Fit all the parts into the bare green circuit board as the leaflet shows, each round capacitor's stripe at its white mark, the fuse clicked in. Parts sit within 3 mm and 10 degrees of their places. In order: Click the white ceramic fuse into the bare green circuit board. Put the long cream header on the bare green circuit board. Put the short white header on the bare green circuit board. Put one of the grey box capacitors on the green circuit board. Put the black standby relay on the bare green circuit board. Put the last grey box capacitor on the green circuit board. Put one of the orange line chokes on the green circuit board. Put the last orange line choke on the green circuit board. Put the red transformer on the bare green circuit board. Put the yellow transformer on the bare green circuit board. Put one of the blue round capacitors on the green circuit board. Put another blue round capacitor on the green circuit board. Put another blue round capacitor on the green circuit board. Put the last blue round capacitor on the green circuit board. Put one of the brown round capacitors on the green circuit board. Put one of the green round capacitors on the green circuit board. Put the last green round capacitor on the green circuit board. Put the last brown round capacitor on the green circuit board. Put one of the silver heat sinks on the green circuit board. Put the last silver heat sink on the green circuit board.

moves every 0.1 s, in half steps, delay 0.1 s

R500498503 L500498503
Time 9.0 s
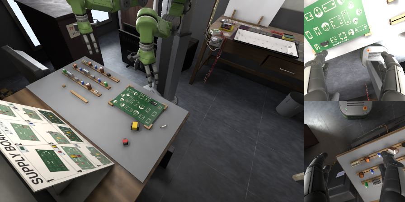C550 R411613453500600500554500416126t518426647i518574647m482574647r482426647e456567514 L499613389500600500446500584126t518574647i518426647m482426647r482574647e530576454

B500502501
B501508505
B501517510
B502526515
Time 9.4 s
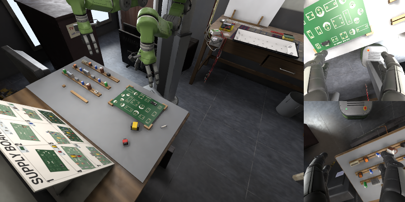C550 R412613451500600500555500416126t518426647i518574647m482574647r482426647e456566512 L500613387500600500446501584126t518574647i518426647m482426647r482574647e531576453

B502533520
B503540525
B503546528
B503552531
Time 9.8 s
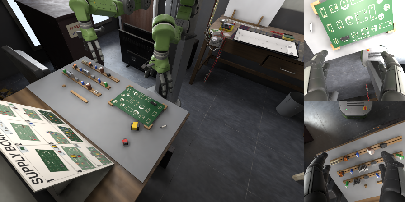C550 R424613430500600500560500420126t518426647i518574647m482574647r482426647e463566496 L516613372500600500440500580126t518574647i518426647m482426647r482574647e541576442

B503556534
B503559536
R506498500 L506500500 B503561537
B503563538
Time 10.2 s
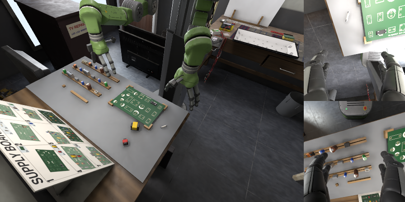C550 R446613399500600500568500426126t518426647i518574647m482574647r482426647e478566470 L543613351500600500432500574126t518574647i518426647m482426647r482574647e560576424

B504562537
B504560536
B503556534
B503552532
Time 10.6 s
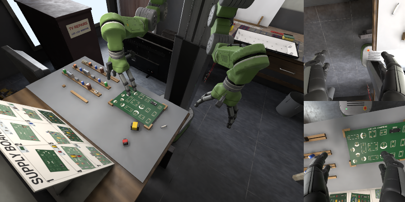C550 R473613368500600500575500434126t518426647i518574647m482574647r482426647e497566442 L576613331500600500425500566126t518574647i518426647m482426647r482574647e584576405

B503548529
B502542525
B502535521
B502527517
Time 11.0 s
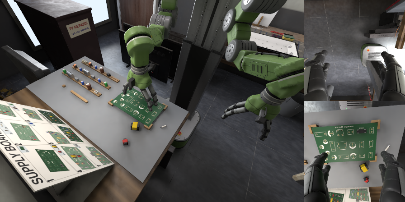C550 R496613348500600500580500441126t518426647i518574647m482574647r482426647e514566422 L601613319500600500420500560126t518574647i518426647m482426647r482574647e604576393

B502519512
B501511507
hold
hold
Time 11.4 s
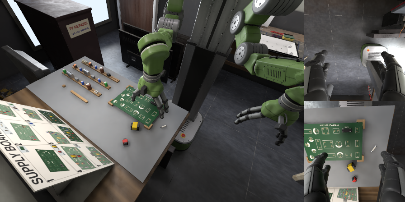C550 R504613340500600500582500443126t518426647i518574647m482574647r482426647e522566414 L610613315500600500418500557126t518574647i518426647m482426647r482574647e613576388

hold
hold
hold
hold
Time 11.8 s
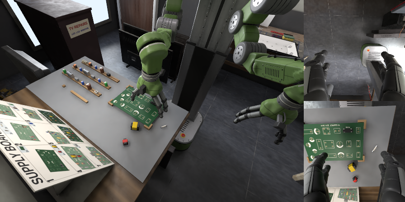C550 R503613341500600500582500443126t518426647i518574647m482574647r482426647e522566414 L609613316500600500418500557126t518574647i518426647m482426647r482574647e613576388

hold
hold
hold
hold
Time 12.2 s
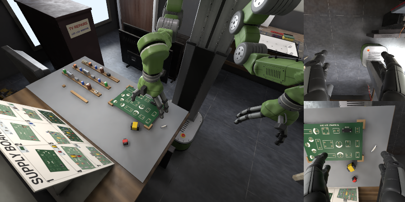C550 R504613340500600500582500443126t518426647i518574647m482574647r482426647e522566414 L610613315500600500418500557126t518574647i518426647m482426647r482574647e613576388

hold
hold
hold
hold
Rt500502500i500498500m500498500r500502500
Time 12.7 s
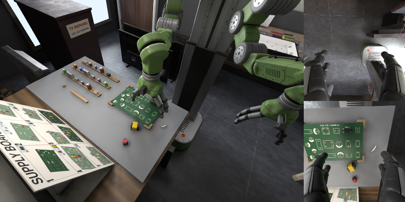C550 R504613340500600500582500443126t518426647i518574647m482574647r482426647e522566414 L610613315500600500418500557126t518574647i518426647m482426647r482574647e613576388

R501500501500502500500t500508500i500492500m500492500r500508500
R506502500500504500500t500512500i500488500m500488500r500512500
R511504498500508500500t500511500i500489500m500489500r500511500
R516506497500510500500t500508500i500489500m500489500r500511500
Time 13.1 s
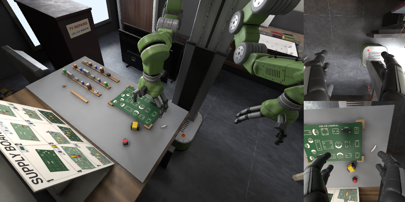C550 R505614340500600500581500441111t518436647i518564647m482564647r482436647e522567414 L610613315500600500418500557126t518574647i518426647m482426647r482574647e613576388

R519508494500512500500t500506500i500489500m500489500r500511500
R519508494499514501500t500505500i500489500m500489500r500511500
R519508494497514500500t500505500i500489500m500489500r500511500
R520510495499514499500t500507499i500489496m500489496r500511496
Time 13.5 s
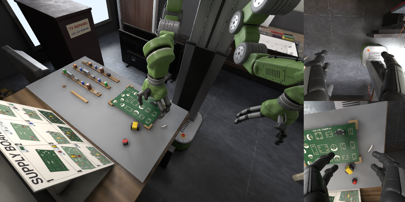C550 R508616338499600500575501434090t518444647i518551647m482551647r482449647e523568413 L610613315500600500418500557126t518574647i518426647m482426647r482574647e613576388

R519508494500512500500t500508500i500489492m500489492r500511492
R519508494500512500500t500509500i500488486m500488486r500512486
R520508493500514500500t500509496i500489487m500489487r500511487
R520510493500514500500t500509492i500489491m500489491r500511491
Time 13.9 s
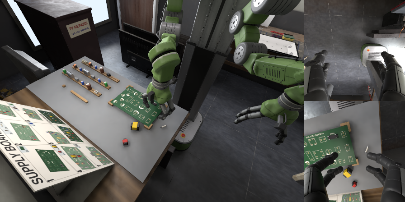C550 R513618337500600500568500427064t518454647i518535636m482535636r482465636e525570411 L610613315500600500418500557126t518574647i518426647m482426647r482574647e613576388

R519510494499514499500t500509489i500490496m500490496r500510496
R519508494499514499500t500511488i500490499m500490499r500510499
R519508494499514501500t500510491i500489500m500489500r500511500
R519508494499514501500t500508495i500495500m500495500r500505500
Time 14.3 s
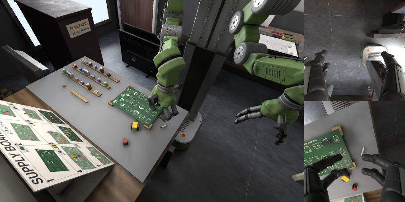C550 R517620335500600500560500420039t518468633i518523630m482523630r482477630e526572410 L610613315500600500418500557126t518574647i518426647m482426647r482574647e613576388

R519510494500512500500t500506499i500495500m500495500r500505500
R519508494499512499500t500505500
R519508494499514499500t500507500i500498500m500498500r500502500
R519512494500514500500t500507500
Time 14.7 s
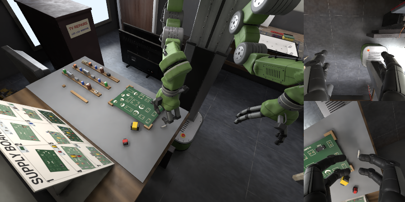C550 R521622333500600500552500415025t518476631i518517630m482517630r482483630e528573408 L610613315500600500418500557126t518574647i518426647m482426647r482574647e613576388

R519516494500514500500t500506500
R519526494500512500500t500501499i500498499m500498499r500502499
R514536495497510500500t500502498i500494497m500494497r500506497
R510540496497508500500t500501500i500500501m500500501r500500501
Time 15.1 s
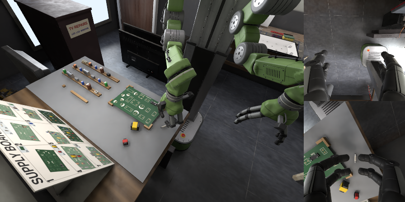C550 R525627331500600501544501410018t518482630i518516630m482516630r482484630e529575407 L610613315500600500418500557126t518574647i518426647m482426647r482574647e613576388

R507540499500506500500i500502501m500502501r500498501
R503530500
R501520501
R500510503497500500500
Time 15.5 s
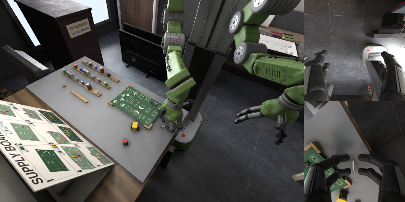C550 R526635330500600501540501408017t518483630i518516630m482516630r482484630e530579406 L610613315500600500418500557126t518574647i518426647m482426647r482574647e613576388

R500504503
hold
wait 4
R500498506
hold
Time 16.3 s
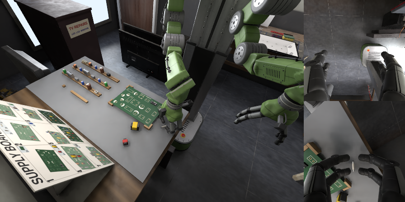C550 R527636330500600500540500408017t518483631i518517631m482517631r482483631e530580407 L610613315500600500418500557126t518574647i518426647m482426647r482574647e613576388

R498498504
hold
hold
hold
R498502504
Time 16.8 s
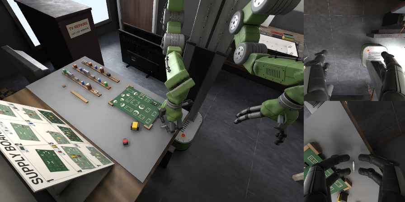C550 R526636330500600500540500408017t518483631i518517631m482517631r482483631e530580407 L610613315500600500418500557126t518574647i518426647m482426647r482574647e613576388

R498506504
R497508503
R497508503
R497508503
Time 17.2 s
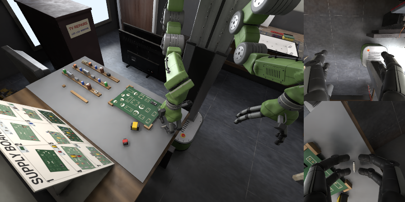C550 R526637330500600500540500408017t518483631i518517631m482517631r482483631e530581407 L610613315500600500418500557126t518574647i518426647m482426647r482574647e613576388

R497508503
R500506503
R500506503
R500506503
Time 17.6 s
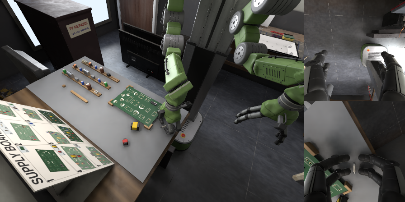C550 R526639330500600500540500408017t518483631i518517631m482517631r482483631e530581408 L610613315500600500418500557126t518574647i518426647m482426647r482574647e613576388

R498504504
R498502504
R500502503
R500502503
R500504503
hold
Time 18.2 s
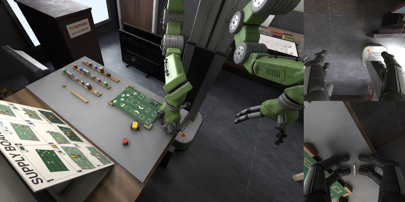C550 R526640331500600500540500408017t518483630i518516630m482516630r482483630e530582408 L610613315500600500418500557126t518574647i518426647m482426647r482574647e613576388

hold
R500498503
Rt500501501
hold
hold
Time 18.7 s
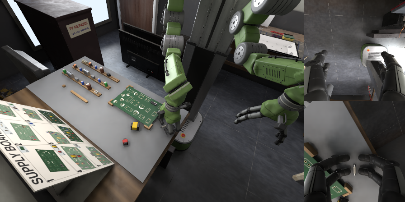C550 R526640330500600500540500408017t518483631i518517630m482516630r482483630e530582408 L610613315500600500418500557126t518574647i518426647m482426647r482574647e613576388

R500500503
hold
Rt500505499i500495500m500495500r500505500
hold
Rt500504500i500495500m500495500r500505500
Rt500503500i500495500m500495500r500505500
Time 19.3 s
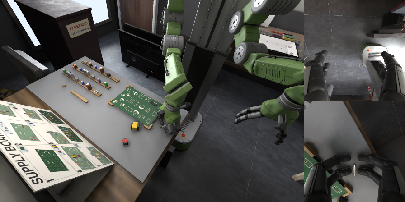C550 R526640331500600500540500408010t518487630i518514630m482513630r482486630e530582408 L610613315500600500418500557126t518574647i518426647m482426647r482574647e613576388

Rt500503500i500495500m500495500r500505500
Rt500503500i500495500m500495500r500505500
Rt500504500i500495500m500495500r500505500
R500502503t500504500i500496500m500501500r500499500
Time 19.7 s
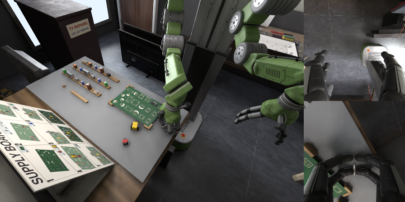C550 R526640330500600500540500408001t518491630i518508630m482509631r482491631e530582408 L610613315500600500418500557126t518574647i518426647m482426647r482574647e613576388

Rt500504500m500501499r500499499
Rt500500499i500498498m500496498r500504498
Rt500501498i500495497m500493497r500507497
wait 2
R498494504500502500500
